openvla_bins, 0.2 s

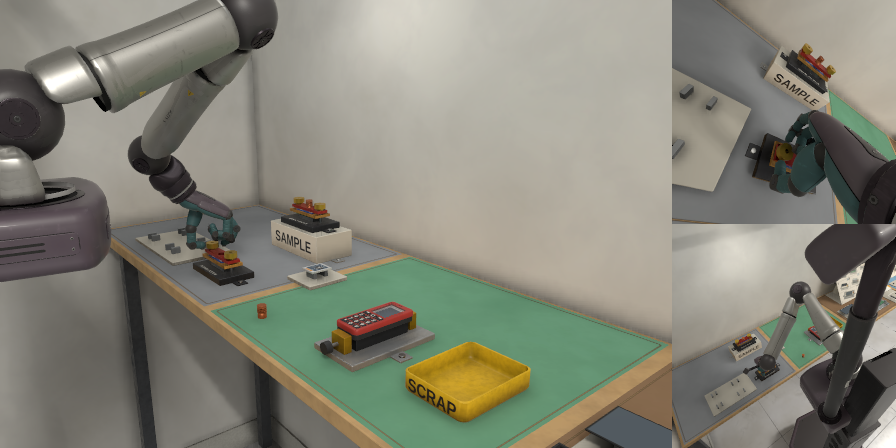R -255 53 1153, 1 97 25, 89 -12 44, 19, tips 17 23 107, 17 70 108, 7 44 74, -10 40 66, -21 39 59. Base. Camera 379, -1 -97 -25

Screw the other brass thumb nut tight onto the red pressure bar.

128 128 129 127 47 107 50 128 128 128 128 128 128 128 128 128 128 128 128 128 128 128 128 128 128
